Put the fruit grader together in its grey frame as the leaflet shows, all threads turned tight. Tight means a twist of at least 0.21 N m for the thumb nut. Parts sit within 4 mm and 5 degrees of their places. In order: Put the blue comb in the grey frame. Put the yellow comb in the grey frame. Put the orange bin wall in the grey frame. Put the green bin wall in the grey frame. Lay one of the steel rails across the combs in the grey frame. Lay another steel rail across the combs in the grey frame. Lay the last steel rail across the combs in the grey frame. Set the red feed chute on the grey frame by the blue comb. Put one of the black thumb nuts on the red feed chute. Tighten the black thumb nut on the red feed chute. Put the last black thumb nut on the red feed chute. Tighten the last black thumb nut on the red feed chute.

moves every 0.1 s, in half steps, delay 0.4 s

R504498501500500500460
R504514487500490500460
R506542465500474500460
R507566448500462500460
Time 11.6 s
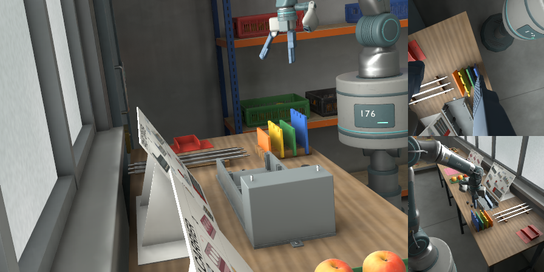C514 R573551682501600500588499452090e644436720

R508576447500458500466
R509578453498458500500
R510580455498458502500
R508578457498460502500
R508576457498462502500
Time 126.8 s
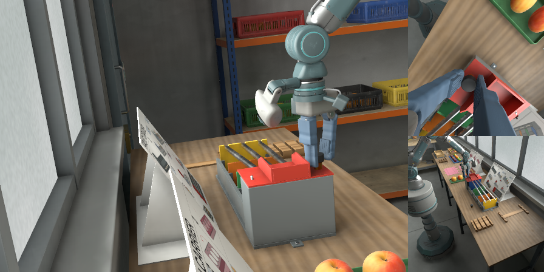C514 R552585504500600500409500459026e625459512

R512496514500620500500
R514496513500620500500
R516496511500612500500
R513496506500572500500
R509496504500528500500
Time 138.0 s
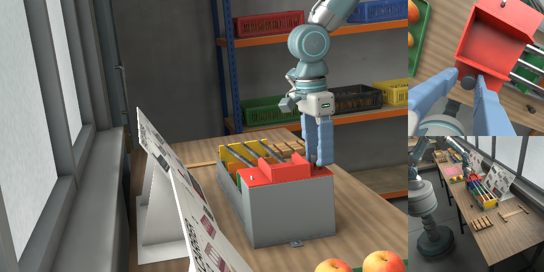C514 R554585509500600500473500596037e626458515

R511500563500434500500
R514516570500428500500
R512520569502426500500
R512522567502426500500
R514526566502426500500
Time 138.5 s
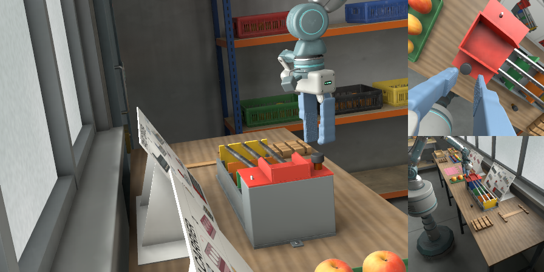C514 R555575514500600500452500588037e631453518

R514526566502428500500
R512526565502428500500
R511528565502426500500
R512530565500426500500
R512528565500426500500
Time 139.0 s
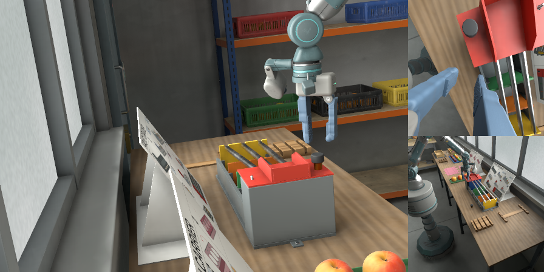C514 R558581532500600500408500540037e630454526

R512528565502426500500
R512530565502426500500
R513532563502426500500
R511532563500428500500
R511530563500428500500
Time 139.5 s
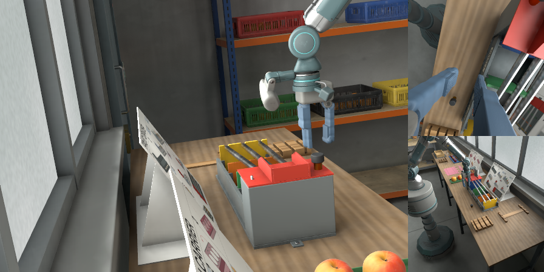C514 R560589549500600499403500476037e627458534

R512532565502426500500
R513532563502426500500
R511534561502426500500
R511534561500426500500
R513534561500426500500
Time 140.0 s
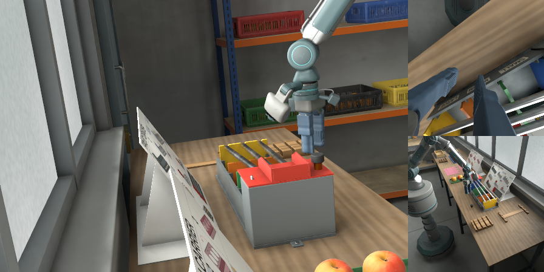C514 R562597565500600499438500421037e624463544

R511534561502430500500
R511532553502446500500
R509530542502464500500
R506516525
hold
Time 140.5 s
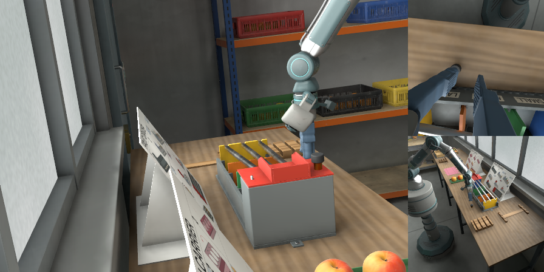C514 R565607581500600499500499400037e621471555

R502496500500500500500
hold
hold
hold
hold
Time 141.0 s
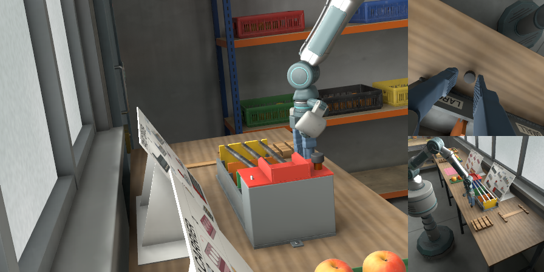C514 R566613590500600500528500404037e620476561

R500498498
R501498496
hold
R502496498
hold
hold
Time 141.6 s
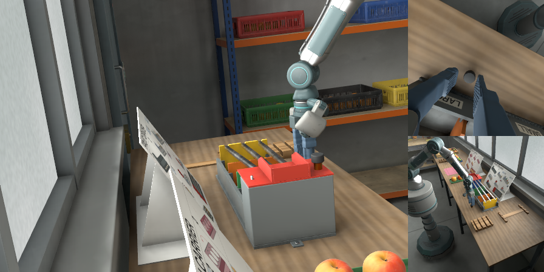C514 R566613590500600500529500404037e620476561

R500520498
R498538498
R498542500
R498528502
R502514502
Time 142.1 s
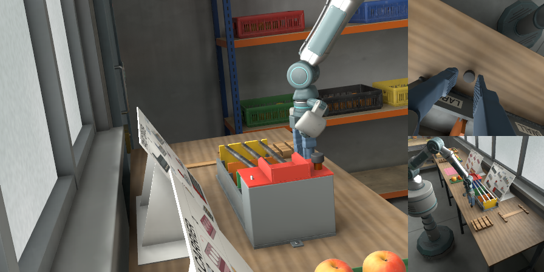C514 R566613590500600500529500404037e620476560

R502504502
hold
hold
hold
R502498500500500500463
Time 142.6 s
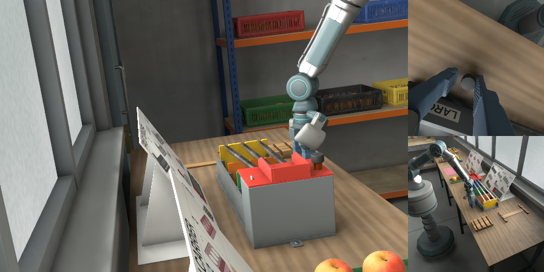C514 R565621590500600500529500404037e616481562

hold
hold
hold
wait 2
R500480498502494500500
R501450496502482500500
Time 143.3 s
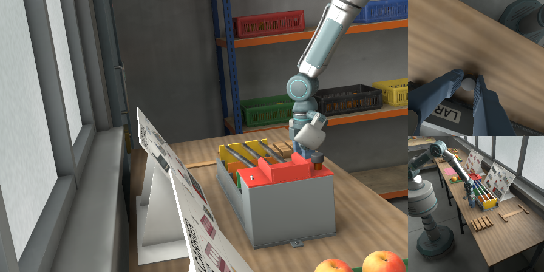C514 R565622590500600500529500404027e616482562

R497420485500464500500
R491406472500444500500
R480406456500432498500
R472412442500428498500
R467422433500428498500
R465430426500428500500
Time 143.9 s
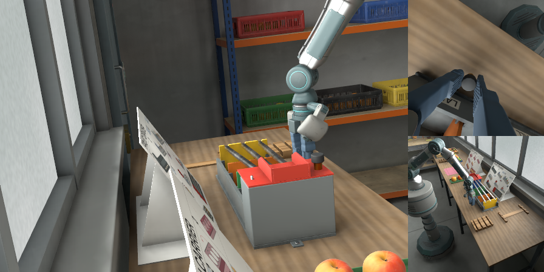C514 R565613589500600500541501409026e619476560

R463436422500428500500
R460440419500428500500
R460446418498428500500
R459452415498428500500
R459456413500428500500
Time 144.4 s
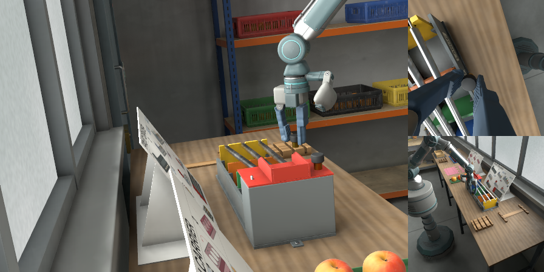C514 R557592574500600501587501451026e624464547

R457460411500428500500
R458462409500428500500
R458468409500428500500
R458472409500428500500
R456476407498428500500
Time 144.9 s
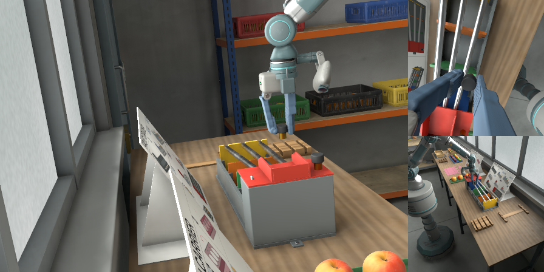C514 R546579552500600501599500514026e624461535

R454482406498428500500
R454490406500428502500
R456502409500428502500
R459516411500428502500
R468530429498444500500
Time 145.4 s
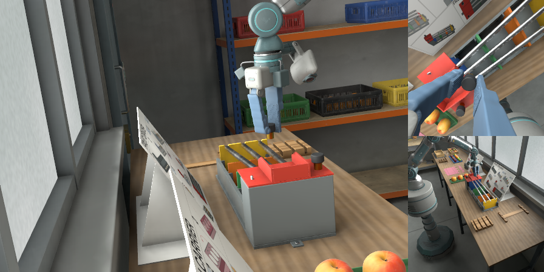C514 R534571528500600501570499572026e619464524

R481538458498468500500
R495530485500488502500
R502512498
R504498501500500502500
R504496501
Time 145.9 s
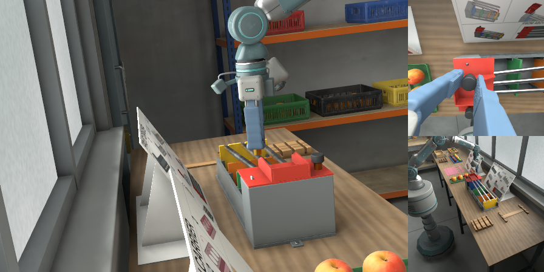C514 R523574505500600501515499599026e611474513

hold
hold
hold
R504496503
hold
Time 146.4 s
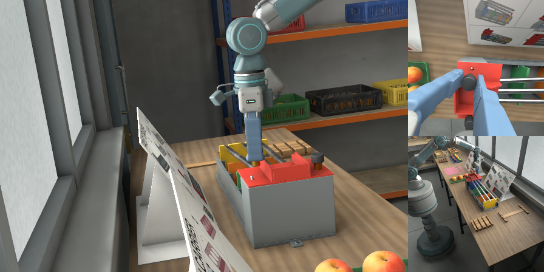C514 R522578503500600500510500600026e609476512

hold
hold
R492506501
R484514501
R486520501
R496516501
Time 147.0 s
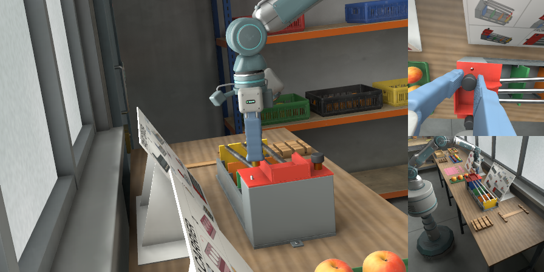C514 R522578503500600500510500600026e609476512

R502510498
R502506498
R500504500
R501500504
R505498505
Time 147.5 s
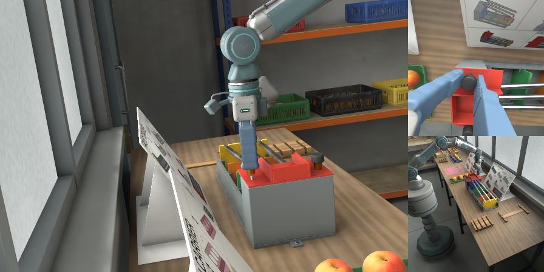C514 R519583504500600500510500600026e606481512

R509498504
R508498499
R507500497
R502502498
R502504500
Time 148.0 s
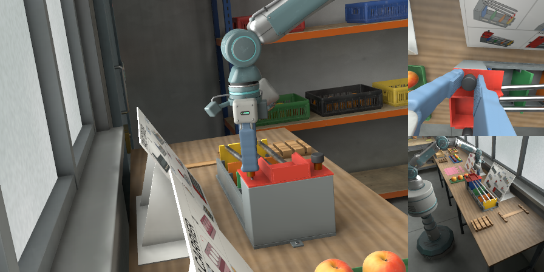C514 R519584504500600500510500600026e606481512

hold
hold
R508498499498546500500
R515498497498592500500
R517498495498616502500
